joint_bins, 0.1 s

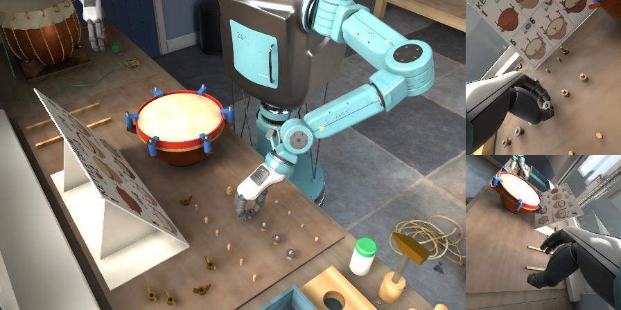R joints 69 71 -34 107 99 -80 -20, 499 -330 212, 0 0 -100, 62 79 0, 60, tips 15 9 124, 21 84 125, 4 84 125. L joints 113 71 -123 104 61 -33 41, 558 369 29, 1 0 -100, -98 18 -1, 15, tips 15 -31 124, 24 -62 125, 6 -61 126. Torso joints 187. Base. Camera 1046 800 790, -52 -53 -67, -71 71 -1

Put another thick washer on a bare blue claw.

128 128 128 128 128 128 128 159 128 128 128 128 128 128 128 128 128 130 129 129 129 131 125 125 0 128 127 128 128 129 128 128 129 128 128 128 128 128
